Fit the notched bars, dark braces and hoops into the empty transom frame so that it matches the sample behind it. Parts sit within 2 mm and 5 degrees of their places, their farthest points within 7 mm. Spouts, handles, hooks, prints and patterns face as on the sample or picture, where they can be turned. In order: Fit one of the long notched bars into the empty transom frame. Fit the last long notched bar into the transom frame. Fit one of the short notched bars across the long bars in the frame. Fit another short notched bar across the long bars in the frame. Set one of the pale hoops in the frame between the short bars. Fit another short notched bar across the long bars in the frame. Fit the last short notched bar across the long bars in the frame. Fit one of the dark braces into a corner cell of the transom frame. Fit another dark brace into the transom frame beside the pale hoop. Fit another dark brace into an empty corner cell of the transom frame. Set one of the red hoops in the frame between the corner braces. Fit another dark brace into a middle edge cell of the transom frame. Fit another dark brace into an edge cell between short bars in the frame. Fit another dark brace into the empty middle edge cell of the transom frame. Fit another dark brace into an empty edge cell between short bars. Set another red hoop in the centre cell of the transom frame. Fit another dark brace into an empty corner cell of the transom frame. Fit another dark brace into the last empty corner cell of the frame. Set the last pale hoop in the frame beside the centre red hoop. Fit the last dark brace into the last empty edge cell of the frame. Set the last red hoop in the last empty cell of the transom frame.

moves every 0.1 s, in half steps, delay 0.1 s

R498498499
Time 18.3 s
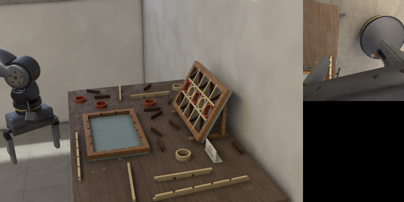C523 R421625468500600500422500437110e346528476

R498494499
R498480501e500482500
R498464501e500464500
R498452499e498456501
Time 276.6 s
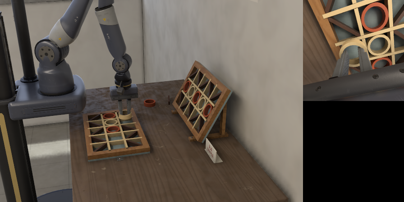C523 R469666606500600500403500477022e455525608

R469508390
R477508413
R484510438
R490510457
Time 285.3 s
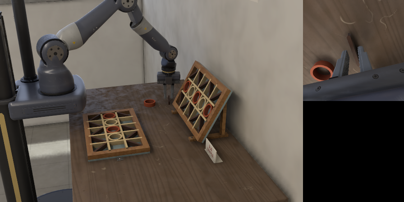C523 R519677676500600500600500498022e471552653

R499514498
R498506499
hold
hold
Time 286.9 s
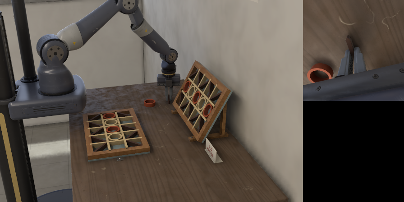C523 R519677676500600500600500498007e472554653

R465458456500506500500
R448468434500514500500
R435480419500518500500
R429490412500522500500
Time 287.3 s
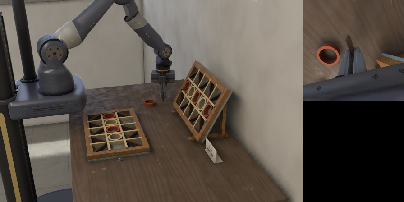C523 R510670665501600500600500491007e467543648

R427492412500524500500
R430494414500524500500
R430496414498524501500
R430498414498526501500
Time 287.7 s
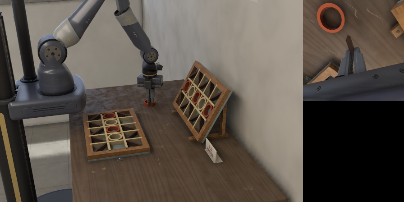C523 R495669646501600501596499473007e463534637

R429498412500526500500
R429500412500524500500
R430502414500522500500
R437504424500518500500
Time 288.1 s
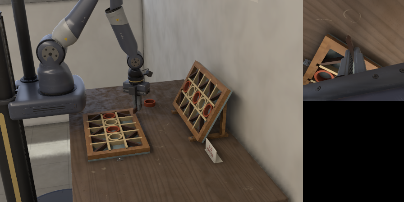C523 R480669627501600501590499456007e460529626

R450506439498514501500
R465508458499508502500
R478508473501504502500
R490504486500502500500
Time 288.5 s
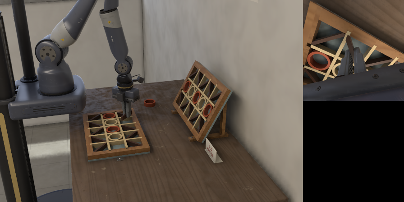C523 R471671615501600501585500448007e460529615

hold
hold
hold
hold
R500500500
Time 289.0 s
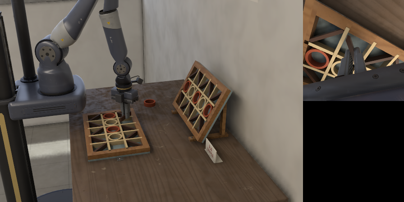C523 R470671614501600500585500447007e460529614

hold
R500500500
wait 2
R500508500
R500514500
R500512500
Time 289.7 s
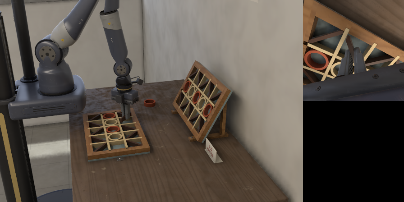C523 R470672614501600500585500447007e461530614

R500508500
hold
hold
R499500498
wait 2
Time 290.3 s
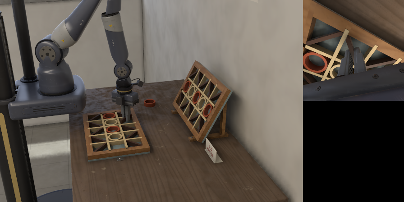C523 R470674614501600500585500447007e463532614

R498504501500498500500
R498508501500494500500
R500512500500492500500
R498518501500490500500
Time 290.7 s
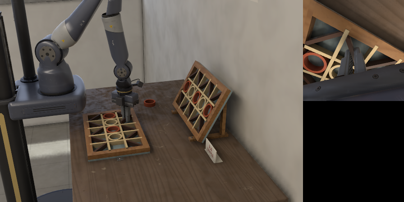C523 R470675614501600500586499449007e464532614

R498522501
R498526501
R498522501
R498518501
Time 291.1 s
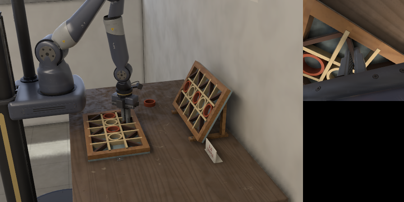C523 R470678614501600500587499451007e467536614

R498516501501500502500
R498516501501504502500
R498512501500500500500
R498510501500494500500
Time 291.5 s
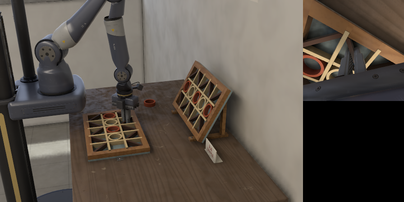C523 R470678614501600500587500450007e467536614

hold
R498508501500494500500
hold
hold
R498504501501496502513
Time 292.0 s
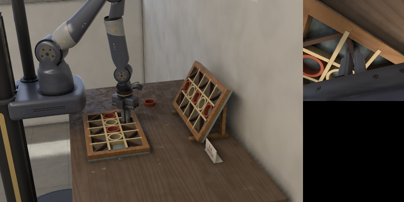C523 R470678614501600500587499451007e467536614

R498502501
R498500499
hold
R500498500
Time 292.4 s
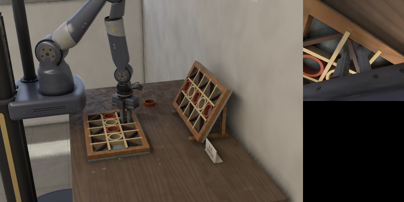C523 R470679614500600500588500453020e467536614

hold
hold
hold
R498482499499500498494
R501464502
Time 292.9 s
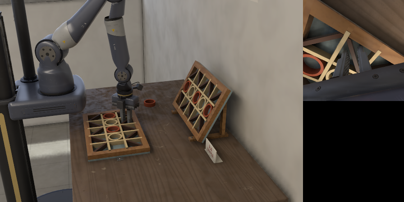C523 R470678614500600500588500453020e467536614

R511454524500498500500
R524452549
R537464579500494500500
R546480597500490500500
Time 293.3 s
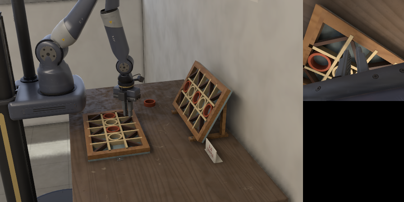C523 R473669619501600500589499454014e459528619

R551492606500488500500
R552496610500486500500
R551500608500486500500
R550502604502488499500
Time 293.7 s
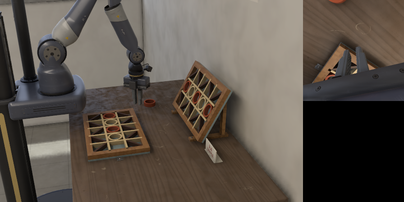C523 R483666642501600499592499462014e457528635

R545506593502490499500
R536508575502492499500
R525512553502494499500
R515512531
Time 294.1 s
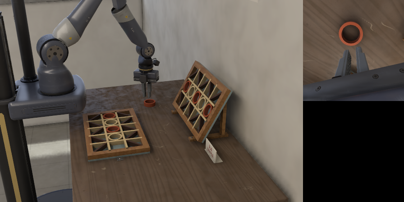C523 R493668663501600500595499469014e459534647

R506506515500498500500
hold
hold
hold
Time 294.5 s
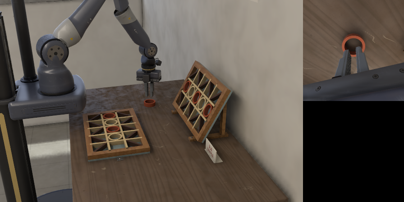C523 R495669668500600499596499471014e460536650

hold
hold
R499498496
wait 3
R498518499
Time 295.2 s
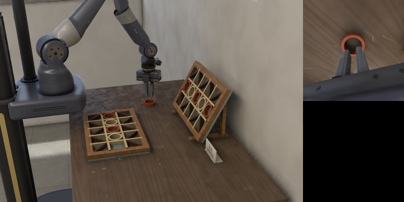C523 R495669667501600500596499471014e460536649

R498536501
R500540500502500501500
R500532500
R498524499
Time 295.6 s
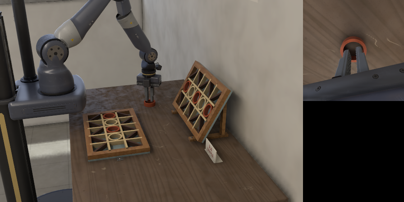C523 R495676667500600500596500471014e463541651

R498516499
hold
R499500498
hold
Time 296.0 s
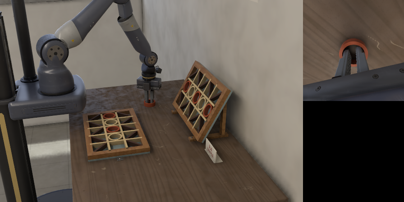C523 R495679668500600501596500471014e465544652

hold
R498500499500500500512
hold
R499498498
R499498498
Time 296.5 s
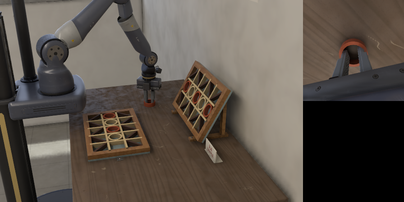C523 R495679668500600501596500471022e465544652

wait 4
R499482498
R498466494
R489458470
R481462439
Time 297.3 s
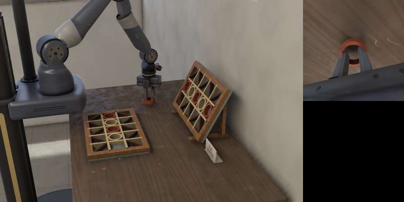C523 R495675666500600501596500471022e464541651

R473472412
R468482393
R465490385
R466494389
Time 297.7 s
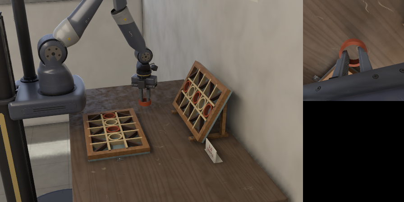C523 R489669647500600501596500471022e461533639

R465494385
R465496385
R466496389
R465498385
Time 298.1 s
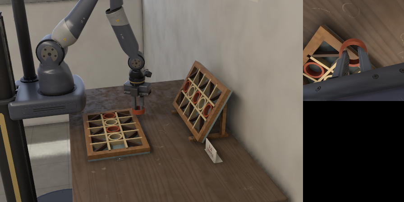C523 R482669622500600501596500471022e460529622

R466498387
R466498387
R466500389498500499500
R465502385
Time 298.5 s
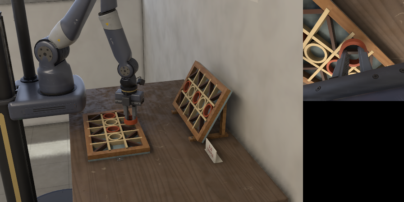C523 R475668597500600501596500471022e457528604

R466502387
R468502388
R472504402
R477506419
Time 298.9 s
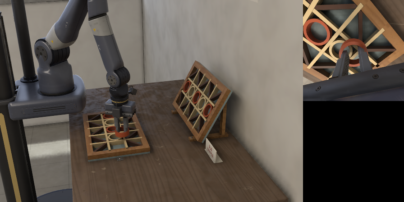C523 R468669573501600501596499471022e451529586

R484508444
R490508463
R495506483
hold
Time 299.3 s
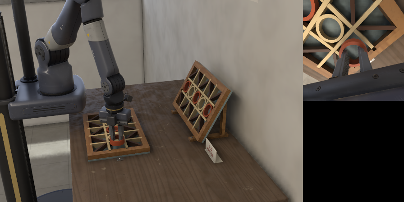C523 R465670562501600500596499471022e447531577

hold
R500498500
hold
hold
R501500502
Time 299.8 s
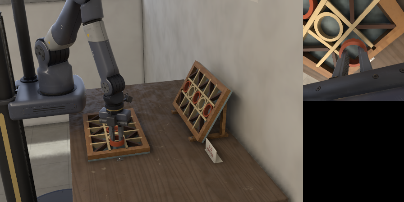C523 R465671561501600500596499471022e447531576

R501500504
hold
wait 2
R498506501
R498512501
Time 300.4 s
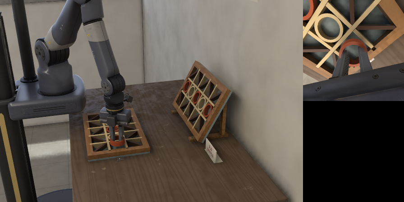C523 R465671562501600500596499471022e447531577

R498514501
R500510500
hold
hold
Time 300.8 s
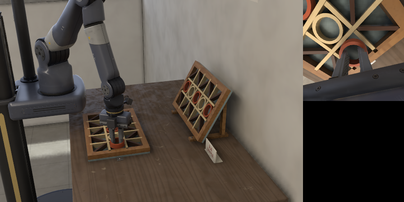C523 R465673562501600500596499471022e449533575

R498500501
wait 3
R500502500500538500500
R498504501500578500500
R498504501500592500500
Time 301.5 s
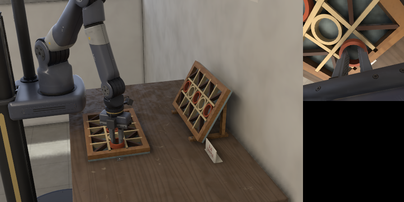C523 R465674562501600500592499461022e449534575

R498504501500594500500
R500504500500592500500
R498504501500594500500
R498504501500592500500
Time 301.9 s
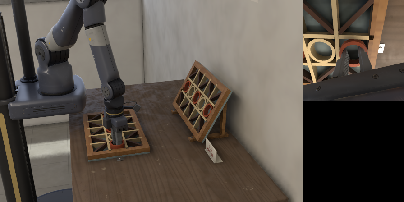C523 R465675562501600500545499411022e449535574

R498506501500594500500
R498506501502592499500
R498504501502592499500
R498504501501592502500
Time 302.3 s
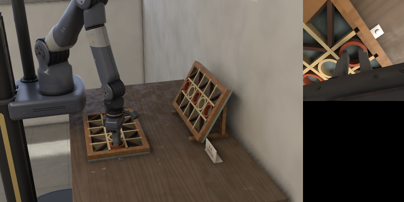C523 R465676562501600500477500403022e450535574

R499504502501592502500
R499504502500592500500
R498504501500594500500
R498506501500594500500
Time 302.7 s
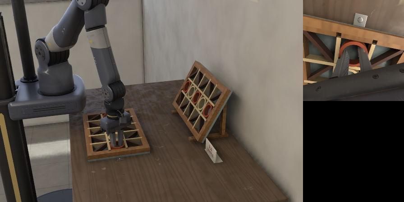C523 R465677562500600500420500440022e451536573

R499506502500588500500
R499506502500554500500
R499508502500520500500
hold
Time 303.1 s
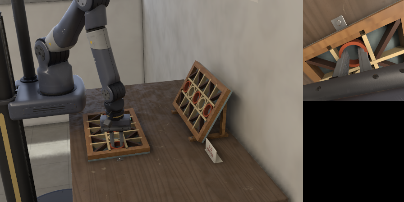C523 R465677562500600500400500493022e451537573

hold
R499504502500500500492
R499500502
R500498500
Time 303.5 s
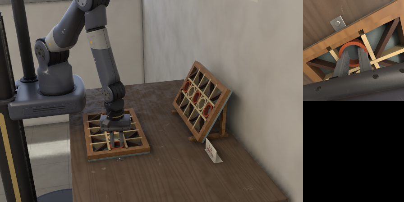C523 R465678562500600500400500495017e451537573

hold
hold
hold
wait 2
R500482500
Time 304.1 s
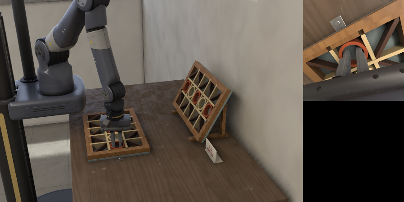C523 R465677562500600500400500495014e451537573

R500466500
R498464501
R498472501
R500484500
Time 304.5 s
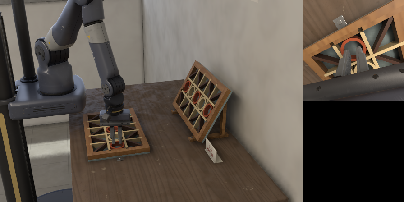C523 R465671562500600500400500495014e448532576

hold
hold
hold
R498482515498500501540
R499464534496498499540
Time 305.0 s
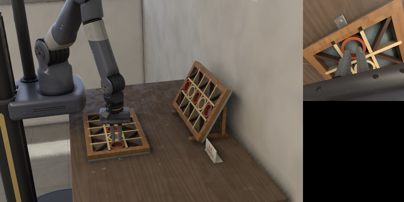C523 R465670562500600500400500495014e447531577

R500452560492496500540
R505448582487496499540
R507446598483494499540
R507446604481494499540
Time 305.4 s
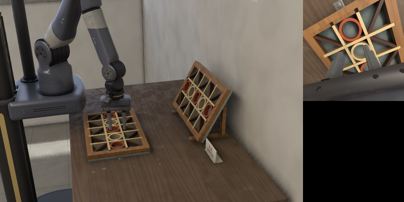C523 R465661574501600493400500493047e444522591

R501448606481494499540
R495454605481494497540
R487462610481492497536
R480468612481492497500
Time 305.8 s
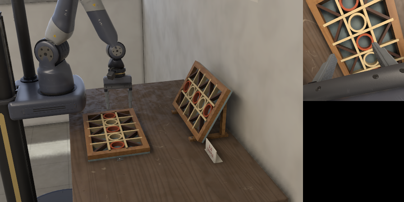C523 R465650597503598478401500488083e436513613

R469476611481494497500
R463484610482494497500
R457492612482494497500
R455498606485496498500
